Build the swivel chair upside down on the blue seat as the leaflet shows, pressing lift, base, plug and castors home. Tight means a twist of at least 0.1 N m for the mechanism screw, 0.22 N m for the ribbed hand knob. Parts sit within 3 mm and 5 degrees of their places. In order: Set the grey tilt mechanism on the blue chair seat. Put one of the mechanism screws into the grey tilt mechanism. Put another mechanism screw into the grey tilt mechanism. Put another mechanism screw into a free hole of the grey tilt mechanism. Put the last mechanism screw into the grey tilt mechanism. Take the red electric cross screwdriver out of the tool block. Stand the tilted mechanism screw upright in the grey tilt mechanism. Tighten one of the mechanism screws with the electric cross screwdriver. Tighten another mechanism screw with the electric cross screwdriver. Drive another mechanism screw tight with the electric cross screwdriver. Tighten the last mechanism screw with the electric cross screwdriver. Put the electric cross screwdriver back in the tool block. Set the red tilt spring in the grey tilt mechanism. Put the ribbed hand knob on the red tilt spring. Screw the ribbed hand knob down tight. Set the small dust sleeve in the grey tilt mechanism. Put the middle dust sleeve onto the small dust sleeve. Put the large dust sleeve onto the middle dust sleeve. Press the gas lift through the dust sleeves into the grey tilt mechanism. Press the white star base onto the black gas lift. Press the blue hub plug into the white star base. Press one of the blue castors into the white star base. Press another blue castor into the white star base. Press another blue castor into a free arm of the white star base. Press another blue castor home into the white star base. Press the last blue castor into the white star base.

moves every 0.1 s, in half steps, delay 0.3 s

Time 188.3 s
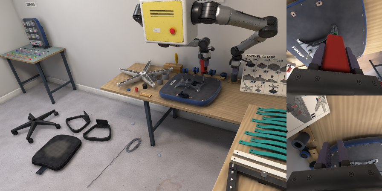C531 R653705637500600499446499416018e671604579 L597689657500600499543500410042e524638694

hold
hold
L498510499
hold
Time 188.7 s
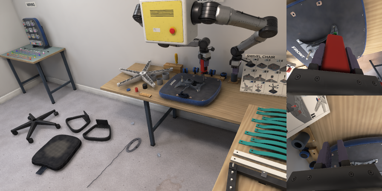C531 R653705637500600499446499416018e671604579 L597689657500600499543499410042e524638694

hold
hold
hold
hold
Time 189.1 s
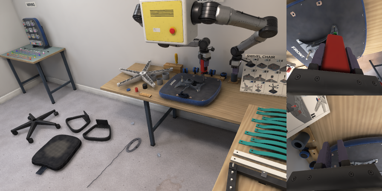C531 R653705637500600499446499416018e671604579 L597690657500600499543500410042e524639694

hold
hold
L497510501
hold
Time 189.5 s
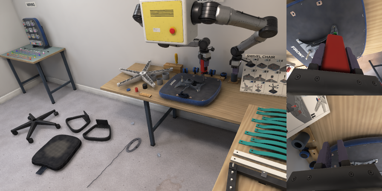C531 R653705637500600499446499416018e671604579 L597690657500600499544500410042e524639694

L497508501
L498504499501502498500
L498500499501498498500
L498498499501494498500
L500496500500492500500
